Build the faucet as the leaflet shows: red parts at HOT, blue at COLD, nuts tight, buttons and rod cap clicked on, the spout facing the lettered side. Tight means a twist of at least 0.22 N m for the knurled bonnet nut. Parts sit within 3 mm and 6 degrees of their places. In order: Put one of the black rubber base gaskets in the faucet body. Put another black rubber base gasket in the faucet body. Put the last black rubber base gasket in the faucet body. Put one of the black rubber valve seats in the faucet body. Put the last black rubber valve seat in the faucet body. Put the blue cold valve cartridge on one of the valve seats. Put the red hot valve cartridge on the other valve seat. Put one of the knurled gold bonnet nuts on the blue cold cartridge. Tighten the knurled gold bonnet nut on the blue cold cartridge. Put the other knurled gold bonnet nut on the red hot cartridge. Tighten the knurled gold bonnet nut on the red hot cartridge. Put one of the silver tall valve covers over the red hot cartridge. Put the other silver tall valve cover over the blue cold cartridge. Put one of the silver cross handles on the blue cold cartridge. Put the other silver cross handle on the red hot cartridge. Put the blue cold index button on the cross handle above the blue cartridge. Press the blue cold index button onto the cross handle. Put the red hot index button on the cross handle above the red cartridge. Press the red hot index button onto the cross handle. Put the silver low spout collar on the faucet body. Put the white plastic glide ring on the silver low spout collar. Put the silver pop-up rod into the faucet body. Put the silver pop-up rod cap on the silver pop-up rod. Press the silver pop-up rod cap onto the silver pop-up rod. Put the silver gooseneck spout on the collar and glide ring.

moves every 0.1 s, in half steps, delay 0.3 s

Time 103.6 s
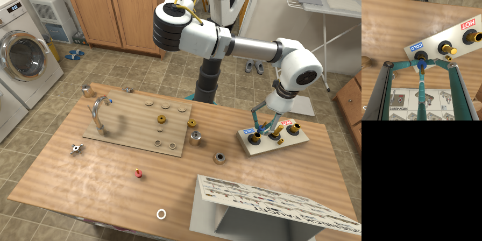C555 R589649348504600499579496439014t500485699i512508699m490506699e498564374

hold
hold
hold
hold
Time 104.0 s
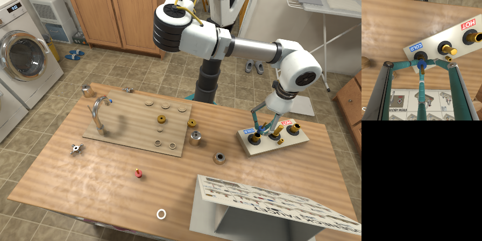C555 R589649348505600499579496439014t500485699i512508699m490506699e498564374

R499508497
R500516496
R500516496
R500510500
R501502503498500499500
hold
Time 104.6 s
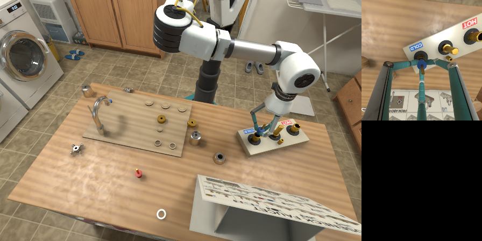C555 R589651347505600499579496439014t500485699i512508699m490506699e499565374

R501498503
R499500502
hold
hold
